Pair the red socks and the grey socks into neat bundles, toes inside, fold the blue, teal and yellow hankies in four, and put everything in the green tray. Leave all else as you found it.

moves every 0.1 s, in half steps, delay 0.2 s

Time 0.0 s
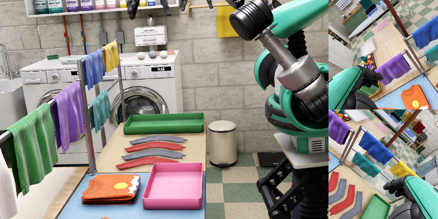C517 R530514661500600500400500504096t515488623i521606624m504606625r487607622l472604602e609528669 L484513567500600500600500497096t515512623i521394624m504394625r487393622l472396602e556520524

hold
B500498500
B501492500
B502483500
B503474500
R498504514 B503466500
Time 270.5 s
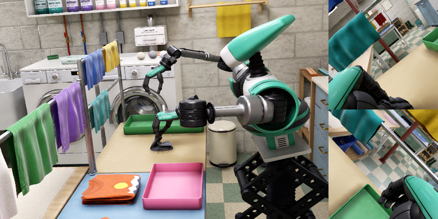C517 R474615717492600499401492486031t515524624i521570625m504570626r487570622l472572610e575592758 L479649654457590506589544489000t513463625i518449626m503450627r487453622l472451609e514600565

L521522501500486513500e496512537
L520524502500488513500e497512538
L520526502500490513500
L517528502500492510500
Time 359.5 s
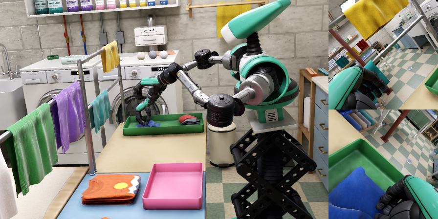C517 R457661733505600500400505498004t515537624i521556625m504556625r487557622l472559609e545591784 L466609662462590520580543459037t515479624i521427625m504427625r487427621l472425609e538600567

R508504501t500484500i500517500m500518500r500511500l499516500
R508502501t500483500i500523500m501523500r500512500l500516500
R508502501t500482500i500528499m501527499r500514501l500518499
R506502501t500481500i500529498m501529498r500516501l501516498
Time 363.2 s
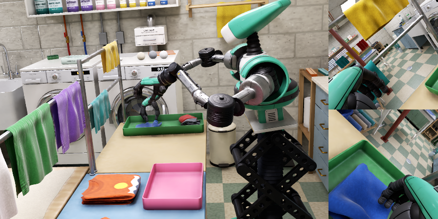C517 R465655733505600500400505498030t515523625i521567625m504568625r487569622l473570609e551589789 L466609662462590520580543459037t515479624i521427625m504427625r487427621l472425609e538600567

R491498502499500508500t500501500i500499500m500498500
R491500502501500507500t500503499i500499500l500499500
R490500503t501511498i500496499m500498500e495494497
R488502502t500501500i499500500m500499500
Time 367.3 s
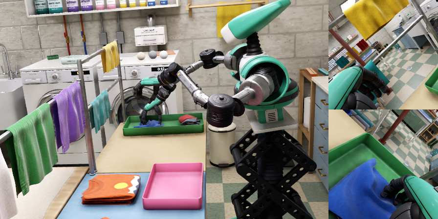C517 R467662734500600500400500498064t515510625i521586626m504593625r487584622l472586609e554592790 L466609662462590520580543459037t515479624i521427625m504427625r487427621l472425609e538600567

Rt500499500
hold
Rr500499500
hold
R500500500
hold
R497498500
R494498499
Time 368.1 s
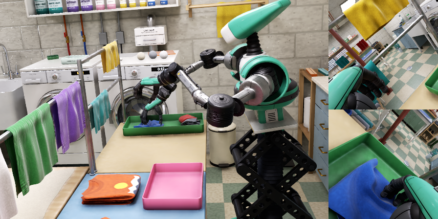C517 R468662734501600500400501498065t515509625i521585626m504592625r487583622l472585609e554592790 L466609662462590520580543459037t515479624i521427625m504427625r487427621l472425609e538600567

R493498501
R493498501
R494496499
R494494499
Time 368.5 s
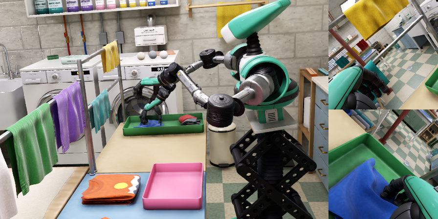C517 R467662734501600500400501498064t515509625i521585626m504591625r487583622l472585609e553592790 L466609662462590520580543459037t515479624i521427625m504427625r487427621l472425609e538600567

R496492501
R497488500
R500480500t500492500i500507500m500501500r500510500l501507499e500486500
R500470500t500488500i500512500m500505500r500514500l501510498
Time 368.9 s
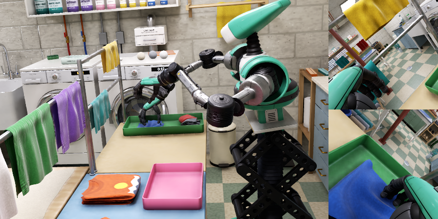C517 R466660734501600500400501498064t515509625i521585626m504591625r487583622l472585609e553592790 L466609662462590520580543459037t515479624i521427625m504427625r487427621l472425609e538600567

R501464502498500504500
R504460505499498508500l500505498
R506452508500496513500
R508446509501494514500l499503499
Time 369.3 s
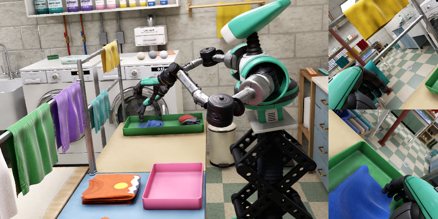C517 R466653734498600500400498498084t515497625i521596626m504596625r487597622l473595607e555589791 L466609662462590520580543459037t515479624i521427625m504427625r487427621l472425609e538600567

R507442512500494516500
R505438516498496517500
R506438521498496517500
R507438525499496518500
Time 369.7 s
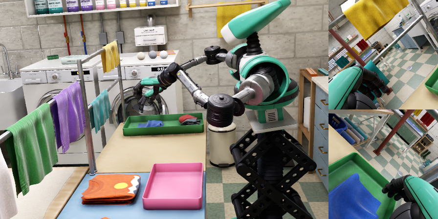C517 R467641737487599499401487494084t515497625i521597626m504596625r487597622l472597606e562588795 L466609662462590520580543459037t515479624i521427625m504427625r487427621l472425609e538600567

R504442527498496517500
R504448527498496517500
R503456526498496514500
R503464523499498511500
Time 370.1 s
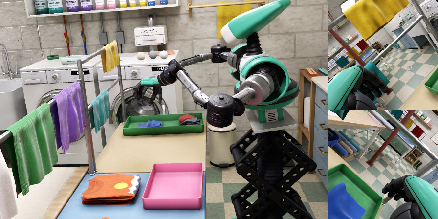C517 R468629742474597498404474491084t515497625i521597626m504596625r487597622l472597606e571587799 L466609662462590520580543459037t515479624i521427625m504427625r487427621l472425609e538600567

R503478513499498506500
R501492504
hold
hold
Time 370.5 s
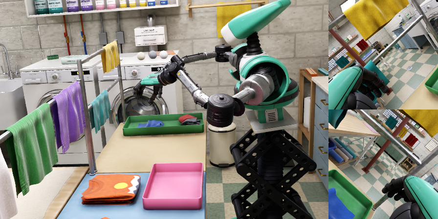C517 R468624745469595497405469490084t515497625i521597626m504596625r487597622l472597606e575587800 L466609662462590520580543459037t515479624i521427625m504427625r487427621l472425609e538600567

hold
hold
B503497500
B509489500
B517480500
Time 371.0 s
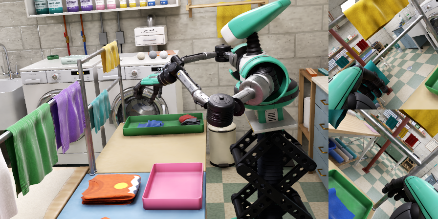C517 R468624746469595497405469490084t515497625i521597626m504596625r487597622l472597606e575587800 L466609662462590520580543459037t515479624i521427625m504427625r487427621l472425609e538600567

L493502508499498498500 B519477500
B516481500
hold
hold
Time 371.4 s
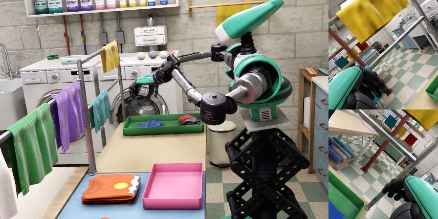C517 R460626755470595496405470490084t515497625i521597626m504596625r487597622l472597606e568587808 L458610672462591519581542459037t515479624i521427625m504427625r487427621l472425609e531600576

hold
hold
hold
hold
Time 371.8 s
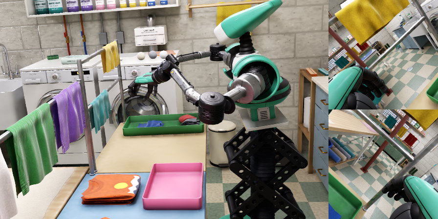C517 R461624753469595497405469490084t515497625i521597626m504596625r487597622l472597606e568587809 L460609669462590520581543460037t515479624i521427625m504427625r487427621l472425609e531600576

hold
hold
hold
hold
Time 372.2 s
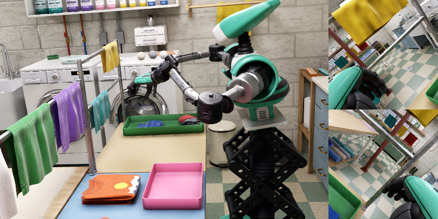C517 R460625755470595497405470490084t515497625i521597626m504596625r487597622l472597606e568587809 L458609671462590519581543459037t515479624i521427625m504427625r487427621l472425609e531600576

R498480501i500501500m500499500l500499500 L500482503t500501500i500499500m500499500r500499500l500499500
R498460501t500506500i500495500m500493500r500494500l500494502 L499464506500498500500
R500442497500500503500t500511500i500490500m500488500r500489500l500492503 L499448506
R502438496t500511500m500488500r500489500l500490502 L501444504500498500500
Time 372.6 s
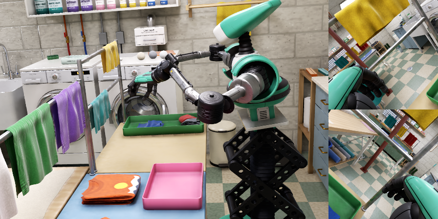C517 R460621755470595497405469490081t515499625i521596626m504594625r487595622l472595607e568586809 L458606671462590519581543460038t515479624i521426625m504426625r487426621l472424609e530598577

R501430494500500503500t499510500i500491500m500488500r500489500l501488501 L499438506499496498500
R499426496t499510500i500491500m500489500r500489500l500488500 L498434510
R497422497500500503500t500509500i500491500m500495500r500495500l500495500 L496430514500498500500
R498418494t500498500i500499500r500495500l500497500 L494428512500496500500
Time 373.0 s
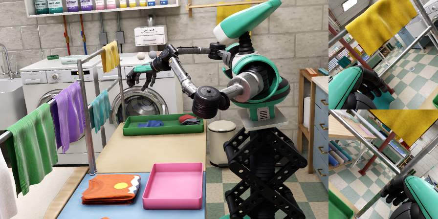C517 R461607753468595496406468490053t515512625i521582626m504577625r487580622l473580609e567584808 L458593672462591518582542461039t515480624i521426625m504426625r487426621l472424609e526594581

R498414491t500504499i500498499m500497499r500496500 L496426514e478456530
R498410491501500502500t500501500i500496500m500498500r500498500e481470489 L494424515499496498500
R497410490t500505500i500495500r500499500l500499500 L493424516499496498500
R497410490t500505500i500497500m500499500 L489426519499496498500
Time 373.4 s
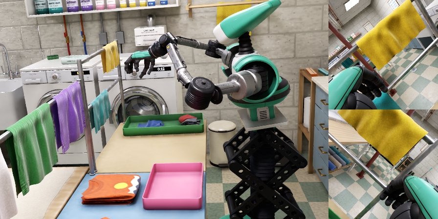C517 R460589752467594496406467490044t515517624i521577625m504574625r487575622l473577609e563580807 L457578675462591517583541463039t515480624i521426625m504426625r487426621l472424609e521585587

R497412490t501514498i500494499m500496499 L488426520500494500500
R494410489t500501500i500499500m499500500 L483424521500494500500
R487402487m500501500 L476420524499496498500
R477398488e458452464 L467418526499496498500
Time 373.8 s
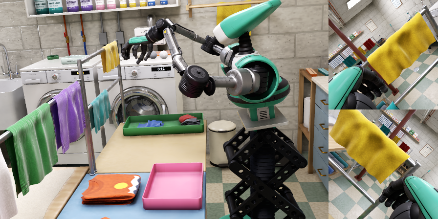C517 R460571750467594496406466490031t516526624i521572625m504572625r488575622l472576609e557573803 L454563679463592515585540466039t515480624i521426625m504426625r487426621l472424609e517576597

R466398486e455442454 L459424528499496498500
R456404487 L454434529499496498500
R450422486500502500500t500499500 L450452530499496498500
R448444486 L447470527500494500500
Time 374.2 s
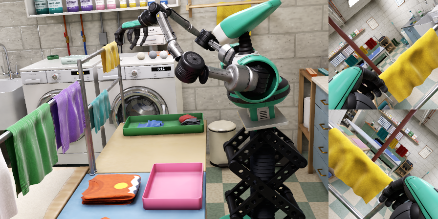C517 R453550747467594496406467490038t515521625i521574626m504573625r488575622l472576609e547562794 L446547685465593513587538468039t515480624i521426625m504426625r487426621l472424609e515565611

R446468487 L446488523500494500500
R444486488502500499500 L445498521
R441500491 L445504521500496500500
R438506493502500499500 L445508518
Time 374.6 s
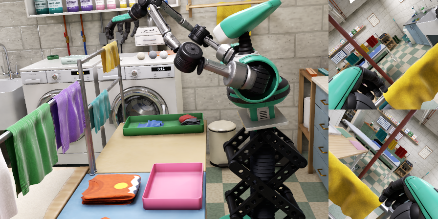C517 R442542744469595496406469490039t515520624i521574626m504573625r488575622l472576609e538556782 L436543690466593512588536470039t515480624i521426625m504426625r487426621l472424609e515559624

R441512496502502499500 L448510516
R448512496500502497500 L454510514500498503500
R469508497 L472508507
hold
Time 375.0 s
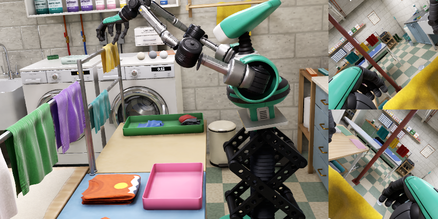C517 R430545743471596497405471490039t515520624i521574626m504573625r488575622l472576609e531555772 L425545693467594511589535471039t515480624i521426625m504426625r487426621l472424609e517557636

hold
L502498499500498500500
hold
hold
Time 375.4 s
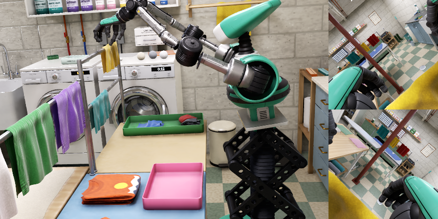C517 R429545743471596497405471491039t515520624i521574626m504573625r488575622l472576609e531555771 L424546693466593511589536472039t515480624i521426625m504426625r487426621l472424609e517557638

hold
hold
R499504498t500501500i500499500r500496500l500496500 L498504501i500501500m500501500r500504500l500504500
R497510497t501507499i500496499m500499500 L497510503t501494500i500503500
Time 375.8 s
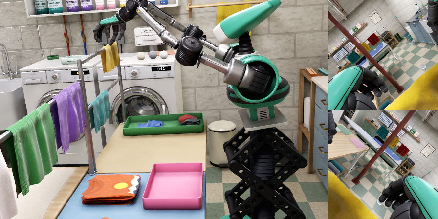C517 R429545743471596497405471491039t515520624i521574626m504573625r488575622l472576609e531555771 L424546693466594510589535473039t515480624i521426625m504426625r487426621l472424609e517557638

R496516498t500503500i500497500l500498500e503502507 L495516504t500498500i500502500m500502500r500501500l500502500
R494518499t500504499i500497499l500499500 L494518502t500497500r500501500l500501500
R494518499t501511498i500494499m500497500 L493520503t501490498i500506499m500504499
R496522498t500499500i501500500m500501500 L493520503t500499500i500501500m500501500
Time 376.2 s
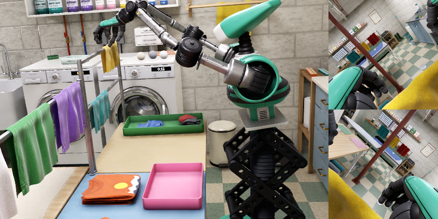C517 R428548742471596497405471491032t515524624i521570625m504572625r488571622l472573609e531555772 L423549694466594510589535473034t515477624i521428625m504428625r487429621l472427609e516558637

R496522498t500505499i500497500m500498500 L493520503t500493499i500504500m500502500
R496520498t499494501i500503501 L494518502t499505501i500498501m500500501
R496516498 L496516501
R496514498t500495501 L496512501t500506501
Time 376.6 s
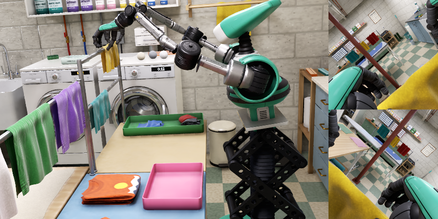C517 R427552742471596497405471491026t515528623i521567625m504570625r488571622l472572609e531558774 L421553694466594510589535472026t515471624i521432625m504430625r487430621l472428609e515561637

L496508501t500502500
R500502500t500499500
hold
hold
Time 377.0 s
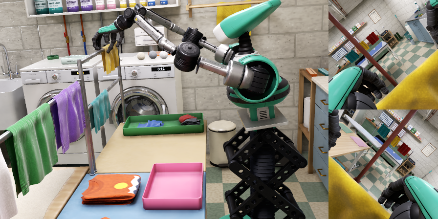C517 R426554742471596497405471491032t515523624i521570626m504570625r488571622l472572609e530559774 L420555694466594510589535473032t515476624i521430626m504430626r487430621l472428609e515562636

hold
hold
hold
hold
